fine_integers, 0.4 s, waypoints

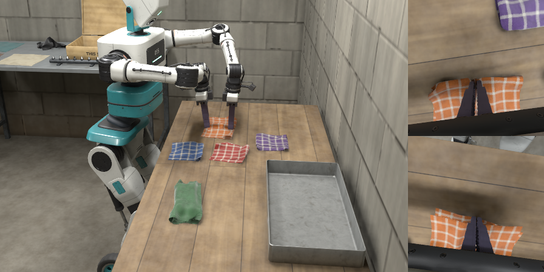R 356 59 15, 14 2 -99, -18 98 0, 3. L 464 73 15, -4 -1 -100, 18 -98 0, 6. Base. Camera 914 -1910 876, -25 88 -41, 96 28 0
35569,5927,1503,-2709,29907,129,278,46390,7330,1468,31228,2862,-573,632,0,0,0

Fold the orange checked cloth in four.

35514,5929,3321,-2390,29920,124,0,46372,7391,3263,31261,2471,-721,737,4,4,3
